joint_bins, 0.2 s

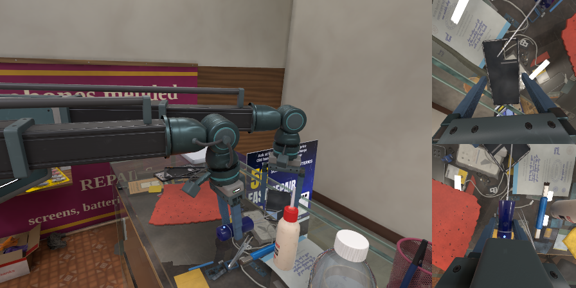R joints -34 130 179 2 -79 -10, 670 265 17, 14 14 -98, 70 -72 -1, 38. L joints 19 185 185 0 -90 69, 777 426 12, 0 0 -100, -100 3 0, 80. Torso joints 662. Camera 735 -211 378, -21 93 -31, 97 23 3

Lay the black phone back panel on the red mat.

128 128 128 128 128 128 110 128 128 128 128 128 128 233 128
